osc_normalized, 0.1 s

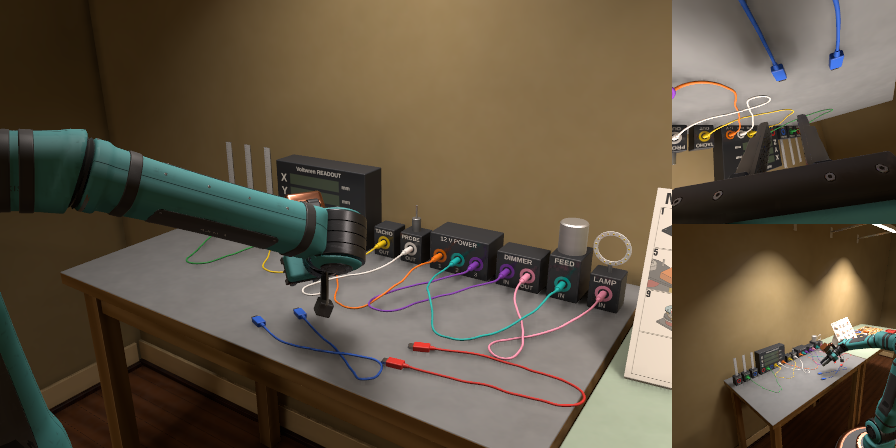R 525 123 88, 16 78 -60, -98 20 0, 33. Camera 23 -783 561, 50 80 -34, 84 -54 -3

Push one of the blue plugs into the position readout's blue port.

[-0.006, 0.002, -0.025, 0.007, -0.009, 0.001, 0.40]
